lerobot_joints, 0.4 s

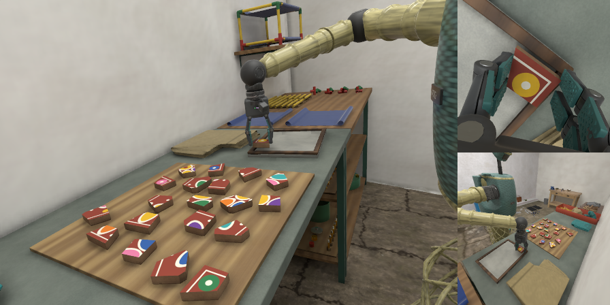R joints 103 67 66 117 89 78 -61, 639 -357 58, 0 0 -100, 94 34 0, 58. Torso joints 609. Base. Camera 328 579 344, 41 -86 -31, -91 -38 -13
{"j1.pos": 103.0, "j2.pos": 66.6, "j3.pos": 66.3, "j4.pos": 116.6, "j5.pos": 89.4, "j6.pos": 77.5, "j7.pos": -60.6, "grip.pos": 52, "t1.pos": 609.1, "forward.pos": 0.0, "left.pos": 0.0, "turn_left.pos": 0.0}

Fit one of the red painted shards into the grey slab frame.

{"j1.pos": 102.4, "j2.pos": 66.4, "j3.pos": 65.8, "j4.pos": 116.6, "j5.pos": 88.6, "j6.pos": 76.6, "j7.pos": -60.4, "grip.pos": 42, "t1.pos": 609.1, "forward.pos": 0.1, "left.pos": 0.0, "turn_left.pos": 0.0}
